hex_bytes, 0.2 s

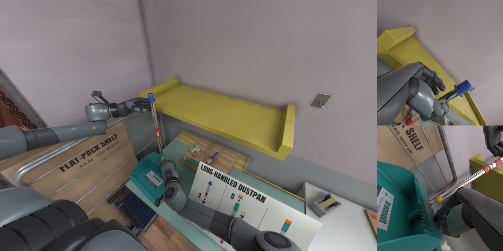R -106 639 432, 7 76 65, -44 -56 70, 0, tips 13 46 120, 24 52 125, 6 54 126, -13 47 121. L -171 289 501, 92 1 -38, -38 -6 -92, 25, tips 16 -24 123, 25 -65 124, 6 -67 124, -14 -68 121. Head 29 38. Camera 1557, 0 61 79, 100 0 0

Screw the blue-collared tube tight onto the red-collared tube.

7FE800801800800801FFF8008008008008008008008008008008008008757A96F4A5386685B89480C8268008047D48038007D58077FF7DA80D800800
